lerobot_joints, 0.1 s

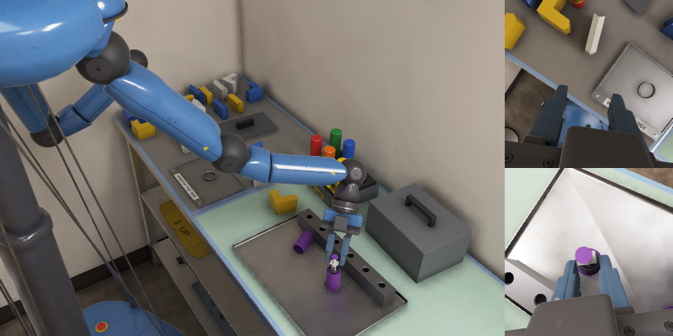R joints 52 37 44 -34 -96 115, 291 -683 92, -59 -16 -79, -26 97 0, 26. L joints -32 6 119 -11 -107 27, 457 26 213, 34 0 -94, 0 -100 0, 50. Torso joints 825. Base. Camera -564 -1024 1104, 65 45 -62, 55 -83 -3
{"right_j1.pos": 51.7, "right_j2.pos": 36.5, "right_j3.pos": 43.7, "right_j4.pos": -34.1, "right_j5.pos": -96.0, "right_j6.pos": 114.7, "right_grip.pos": 27, "left_j1.pos": -32.3, "left_j2.pos": 5.8, "left_j3.pos": 119.0, "left_j4.pos": -11.2, "left_j5.pos": -107.4, "left_j6.pos": 27.3, "left_grip.pos": 53, "t1.pos": 825.1, "forward.pos": 0.0, "left.pos": 0.0, "turn_left.pos": 0.0}

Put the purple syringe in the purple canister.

{"right_j1.pos": 51.7, "right_j2.pos": 36.7, "right_j3.pos": 43.5, "right_j4.pos": -34.1, "right_j5.pos": -96.0, "right_j6.pos": 114.7, "right_grip.pos": 40, "left_j1.pos": -32.3, "left_j2.pos": 5.8, "left_j3.pos": 118.9, "left_j4.pos": -11.2, "left_j5.pos": -107.4, "left_j6.pos": 27.3, "left_grip.pos": 53, "t1.pos": 825.1, "forward.pos": 0.0, "left.pos": 0.0, "turn_left.pos": 0.0}
